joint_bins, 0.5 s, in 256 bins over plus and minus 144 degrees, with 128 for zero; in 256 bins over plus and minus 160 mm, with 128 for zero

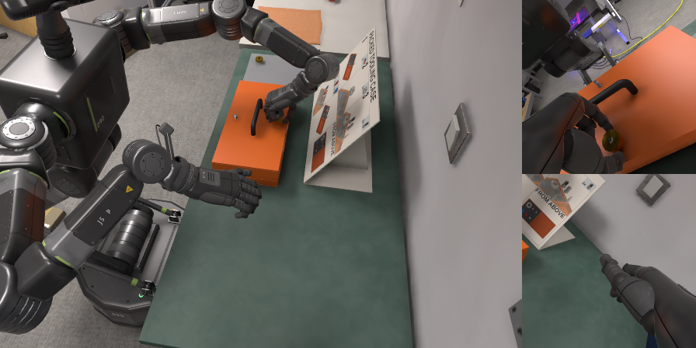R joints 85 68 -59 127 67 -74 43, 478 -236 192, 16 5 -99, 95 26 17, 0, tips 64 96 79, 23 77 104, 5 80 110, -13 75 105, -31 66 89. L joints 105 17 -110 51 130 -111 -142, 526 165 89, 0 1 -100, 100 7 0, 17, tips 16 -26 124, 16 -71 126, 6 -45 62, -10 -42 56, -22 -42 51. Torso joints 211. Base. Camera 620 -692 862, -11 63 -77, 99 17 0

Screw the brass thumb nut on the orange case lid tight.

128 128 128 128 128 128 128 0 128 128 128 128 128 128 128 128 128 128 128 128 128 128 128 131 145 128 148 135 159 172 54 128 128 128 128 127 128 128 128 128 128 128 128 128 128 128 128 128 128 128
